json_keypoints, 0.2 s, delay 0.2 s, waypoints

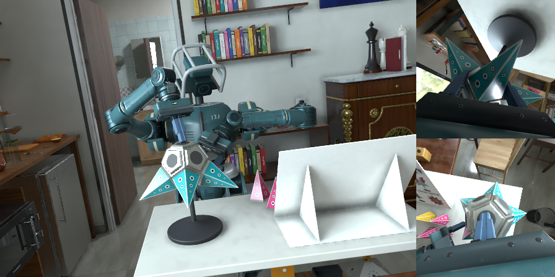R 576 -57 308, 40 18 -90, 43 -90 1, 0. L 511 -19 194, 53 -62 -57, 54 77 -33, 75. Base. Camera 1590 20 512, -98 0 -21, 3 99 -12
{"right": {"points": [528.1, -79.4, 416.0, 572.2, -48.2, 308.4, 580.7, -66.3, 308.5]}, "left": {"points": [446.8, 55.9, 263.3, 536.3, 17.7, 178.5, 484.7, -55.5, 210.2]}, "base": [0.0, 0.0, 0.000]}

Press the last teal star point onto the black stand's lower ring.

{"right": {"points": [531.0, -78.2, 422.0, 572.0, -46.8, 313.3, 580.8, -65.3, 313.2]}, "left": {"points": [441.3, 60.6, 256.5, 530.1, 17.6, 175.9, 483.5, -48.1, 205.1]}, "base": [0.2, -0.5, 0.000]}
